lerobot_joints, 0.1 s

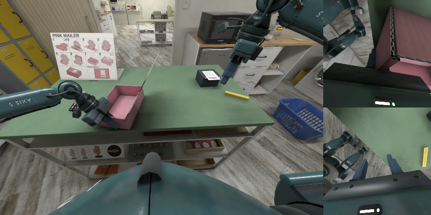R joints 110 56 -89 96 -69 101 -11, 450 -265 1081, -1 16 -99, 82 -56 -10, 55. L joints 86 61 -97 107 -65 63 115, 408 174 888, -12 -53 -84, 97 -23 1, 9. Torso joints 355. Base. Head -4 45. Camera 110 -6 1285, 70 -5 -71, -7 -100 0
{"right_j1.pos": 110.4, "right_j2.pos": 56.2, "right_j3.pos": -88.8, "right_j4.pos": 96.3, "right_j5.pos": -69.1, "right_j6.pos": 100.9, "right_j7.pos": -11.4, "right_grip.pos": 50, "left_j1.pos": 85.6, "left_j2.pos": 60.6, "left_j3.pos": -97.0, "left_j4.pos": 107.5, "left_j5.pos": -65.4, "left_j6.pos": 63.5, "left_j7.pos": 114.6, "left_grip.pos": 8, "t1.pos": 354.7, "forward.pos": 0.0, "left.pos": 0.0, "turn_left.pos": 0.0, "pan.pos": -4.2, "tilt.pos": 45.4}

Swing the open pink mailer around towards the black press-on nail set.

{"right_j1.pos": 110.4, "right_j2.pos": 56.2, "right_j3.pos": -88.8, "right_j4.pos": 96.3, "right_j5.pos": -69.0, "right_j6.pos": 100.9, "right_j7.pos": -11.4, "right_grip.pos": 50, "left_j1.pos": 85.6, "left_j2.pos": 60.6, "left_j3.pos": -96.9, "left_j4.pos": 107.6, "left_j5.pos": -65.5, "left_j6.pos": 63.5, "left_j7.pos": 114.7, "left_grip.pos": 0, "t1.pos": 354.6, "forward.pos": 0.0, "left.pos": 0.0, "turn_left.pos": 0.0, "pan.pos": -4.2, "tilt.pos": 45.4}
